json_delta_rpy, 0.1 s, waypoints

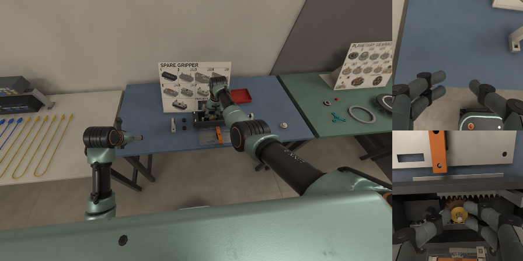R 647 -159 864, 0 0 -100, -1 100 0, 16, tips 0 -17 146, 12 16 147, -12 17 147. L 482 260 947, 48 0 -88, 0 -100 0, 31, tips 0 24 145, 12 -24 146, -12 -24 146. Base. Camera 124 -6 1530, 54 -5 -84, -10 -100 0

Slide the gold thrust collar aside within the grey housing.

{"right": {"position": {"x": -0.5, "y": -0.4, "z": 4.7}, "rotation": {"roll": 0.0, "pitch": -0.1, "yaw": 0.4}, "grip": 0.00, "thumb": {"thumb_x": 0.0, "thumb_y": 5.0, "thumb_z": -2.0}, "index": {"index_x": 0.0, "index_y": -5.0, "index_z": -2.0}, "middle": {"middle_x": 0.0, "middle_y": -4.0, "middle_z": -1.0}}, "left": {"position": {"x": -0.2, "y": 0.5, "z": 0.0}, "rotation": {"roll": -0.2, "pitch": 0.1, "yaw": 0.3}, "thumb": {"thumb_x": 0.0, "thumb_y": -0.3, "thumb_z": 0.0}, "index": {"index_x": 0.0, "index_y": 0.0, "index_z": -0.1}, "middle": {"middle_x": 0.0, "middle_y": -0.2, "middle_z": -0.1}}, "base": {"forward": 0.0, "left": -0.1, "turn_left": 0.0}}
